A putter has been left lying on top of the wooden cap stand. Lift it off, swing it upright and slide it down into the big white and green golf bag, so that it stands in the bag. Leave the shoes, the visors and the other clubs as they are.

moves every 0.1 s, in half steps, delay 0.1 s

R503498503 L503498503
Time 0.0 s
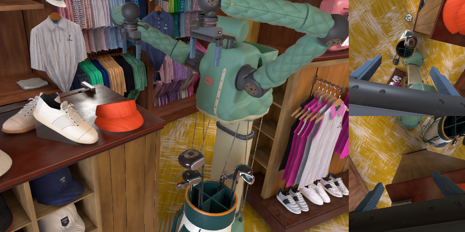C527 R452610629500600500567500426110e424584749 L534580521500600500433500574110e657548544

R500498503
R497498500500500500495
R486502493
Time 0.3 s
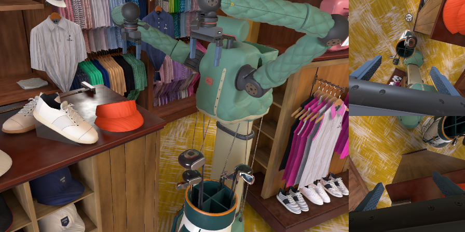C527 R452610629500600500567500426105e424584749 L534580521500600500433500574110e658548544

R473506486498500501492
R457510476
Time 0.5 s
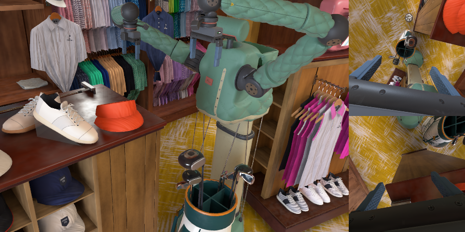C527 R450611628500600500567500426098e423585748 L534580521500600500433500574110e657548544

R441516466497500503491e490512469
R427520459e490512464
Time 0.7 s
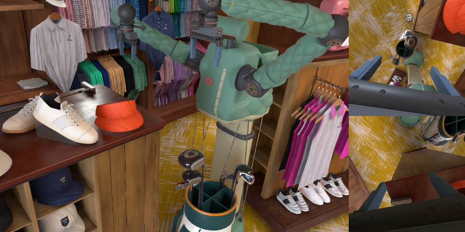C527 R445613625500600500567500426089e422586746 L534580521500600500433500574110e657548544

R423520458497500503490e488516458
R419522453497500503500e487518453
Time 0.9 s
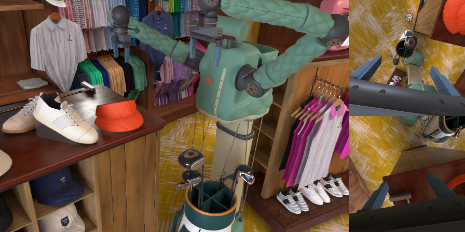C527 R436615620499600499567500426079e421587743 L534581521500600500433500574110e657548544

R417520454497500505491e489516452
R417522454e489518447
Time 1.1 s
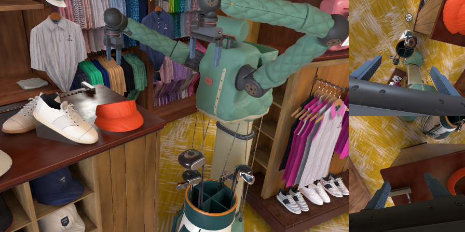C527 R427618615498600498567500426070e420588739 L534580521500600500433500574110e658548544

R419522453497498503492e491518445
R420522455497498503500e491518445
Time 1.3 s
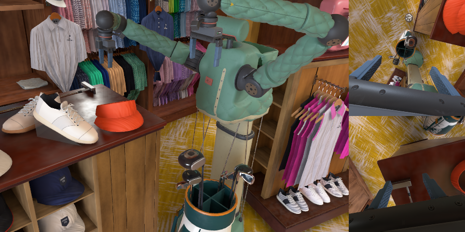C527 R421620611497600498567500426069e420589737 L534580521500600500433500574110e658548544

R426520458497500505496e492516444 L501496504
R438514466e495514450
